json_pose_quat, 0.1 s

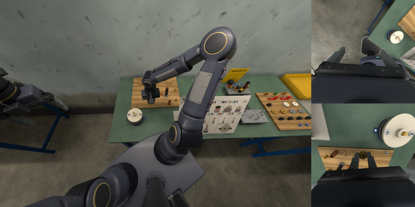R 374 -212 147, 0 0 -100, 37 93 0, 24. L 384 226 409, 0 0 -100, 0 -100 0, 110. Base. Head -32 59. Camera 30 -36 765, 44 -27 -86, -52 -85 0
{"right": {"position": [0.374, -0.212, 0.147], "rotation": [0.002, 0.186, 0.982, -0.002], "gripper": 0.024}, "left": {"position": [0.384, 0.226, 0.409], "rotation": [0.000, -1.000, 0.000, 0.001], "gripper": 0.110}, "base": [0.000, 0.000, 0.000], "head": [-0.552, 1.028]}

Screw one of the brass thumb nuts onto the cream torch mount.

{"right": {"position": [0.378, -0.176, 0.152], "rotation": [0.003, -0.026, 1.000, 0.002], "gripper": 0.013}, "head": [-0.550, 1.028]}
